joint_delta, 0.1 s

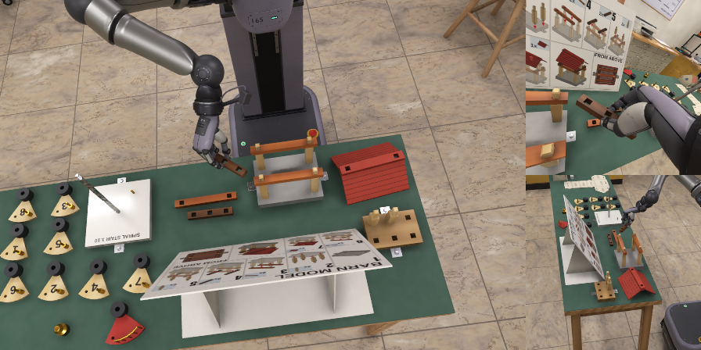R joints 134 53 49 124 63 66 -55, 512 -144 133, 26 30 -92, 75 -66 0, 4, tips 13 28 104, 13 52 105, 6 38 52, -8 36 47. Torso joints 678. Base. Camera 966 -33 958, -44 -3 -90, 11 99 -9

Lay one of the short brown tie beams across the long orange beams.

R492404535468557590629496t505535481i508466480m500500500r500500500 B500500500
